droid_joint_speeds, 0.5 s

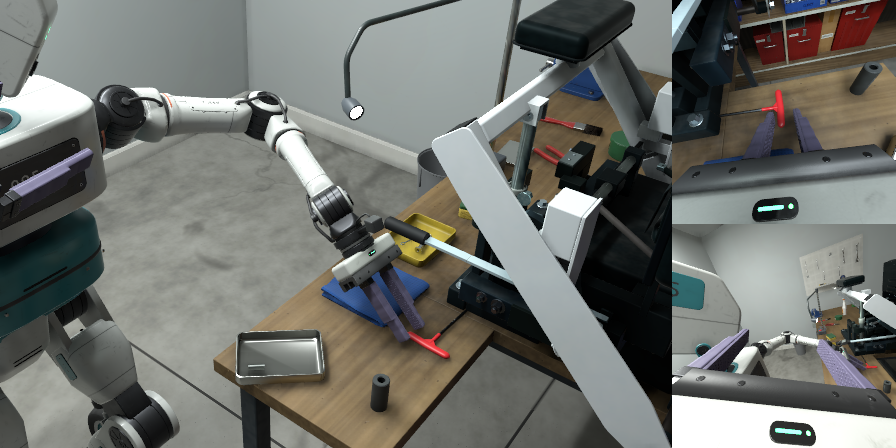R joints 70 30 -11 106 -51 80 11, 326 -62 1232, -22 97 -7, 89 17 -42, 128. L joints 48 71 -60 100 -132 40 39, 608 397 747, 74 -5 -68, -6 -100 1, 35. Torso joints 217. Camera 1056 -463 1632, -48 67 -57, 80 60 4

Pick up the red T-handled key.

[0.00, 0.00, 0.00, 0.00, 0.00, 0.00, 0.00, 0.00, -0.01, -0.05, -0.01, -0.12, 0.03, -0.06, -0.08, 1.00, 0.000]
